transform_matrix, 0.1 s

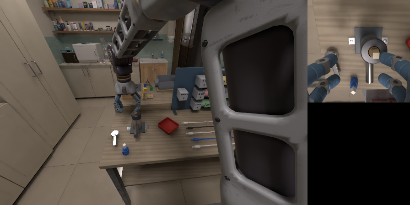R 761 268 172, 0 0 -100, 1 -100 0, 62, tips 18 -39 147, 18 39 147, -18 39 147, -18 -39 147. Camera 322 181 493, 82 -8 -56, -10 -100 0
matrix: 1.000 0.011 0.001 0.761 0.011 -1.000 0.005 0.268 0.001 -0.005 -1.000 0.172; gripper: 0.062; thumb: 0.018 -0.039 0.147; index: 0.018 0.039 0.147; middle: -0.018 0.039 0.147; ring: -0.018 -0.039 0.147

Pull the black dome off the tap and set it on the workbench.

matrix: 1.000 0.003 0.003 0.772 0.003 -1.000 0.004 0.242 0.003 -0.004 -1.000 0.142; middle: -0.018 0.040 0.147
